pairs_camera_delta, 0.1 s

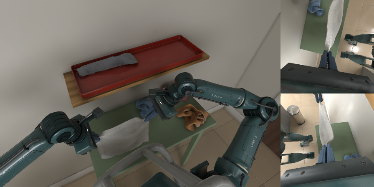R 26 96 650, -58 61 54, -44 -79 42, 3. L -161 162 592, 20 38 90, 44 79 -43, 4. Base. Camera 836, -1 -67 -75

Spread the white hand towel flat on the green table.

R: position x=+0 y=+0 z=+0 rotation rx=+0.0 ry=+0.0 rz=-0.1 grip=+1 | L: position x=+0 y=+0 z=+0 rotation rx=+0.0 ry=+0.1 rz=+0.1 | base forward=+0 left=+0 turn_left=+0.0
